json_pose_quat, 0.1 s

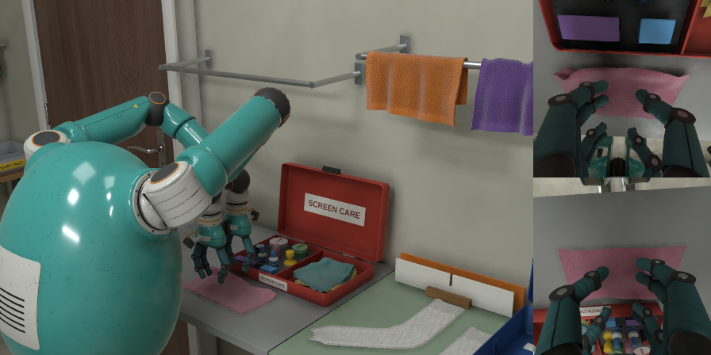R 317 2 69, 3 3 -100, 0 100 3, 38, tips 0 -28 146, 12 27 147, -12 27 147. L 402 -3 70, -2 3 -100, -1 -100 -3, 38, tips 0 28 146, 12 -27 147, -12 -27 147. Base. Camera -761 -1204 846, 70 65 -31, 67 -74 -4
{"right": {"position": [0.317, 0.002, 0.069], "rotation": [0.013, 0.000, 1.000, 0.015], "gripper": 0.038, "thumb": [0.000, -0.028, 0.146], "index": [0.012, 0.027, 0.147], "middle": [-0.012, 0.027, 0.147]}, "left": {"position": [0.402, -0.003, 0.070], "rotation": [0.013, -1.000, 0.005, 0.011], "gripper": 0.038, "thumb": [0.000, 0.028, 0.146], "index": [0.012, -0.027, 0.147], "middle": [-0.012, -0.027, 0.147]}, "base": [0.000, 0.000, 0.000]}

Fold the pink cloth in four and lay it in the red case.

{"right": {"position": [0.319, 0.004, 0.058], "rotation": [0.013, 0.009, 1.000, 0.015]}, "left": {"position": [0.403, -0.002, 0.059], "rotation": [0.013, -1.000, 0.009, 0.011], "gripper": 0.039, "thumb": [0.000, 0.029, 0.146], "middle": [-0.012, -0.028, 0.147]}}
